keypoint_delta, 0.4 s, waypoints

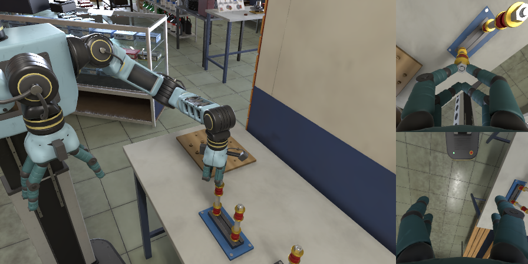R -252 410 407, 0 100 0, 74 0 67, 112, tips 19 -66 131, 19 66 131, -19 66 131, -19 -66 131. L 71 618 645, 0 100 1, -28 1 -96, 11, tips 18 14 130, 19 -14 130, -19 -5 127, -19 5 127. Base. Camera 802, 2 57 82, 100 -3 0

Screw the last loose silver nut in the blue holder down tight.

R500500500 L507500511493500518510500479t500488495i500523489m500512494r500487494 B500500500
